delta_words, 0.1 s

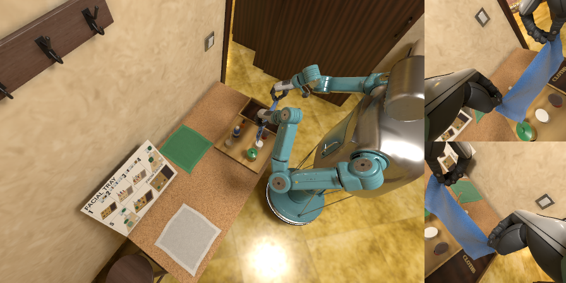R 359 920 744, 0 100 -1, -95 0 31, 0, tips 17 43 123, 21 57 125, 5 52 123. L 262 920 580, 0 100 0, 74 0 -67, 0, tips 16 -45 122, 21 -56 126, 4 -52 123. Base. Camera 1223, 1 89 46, 100 -1 0

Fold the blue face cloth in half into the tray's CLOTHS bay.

R left 1t504532481i498474487m500491495 L left 1t504469482i499526487m501508496 B498442504
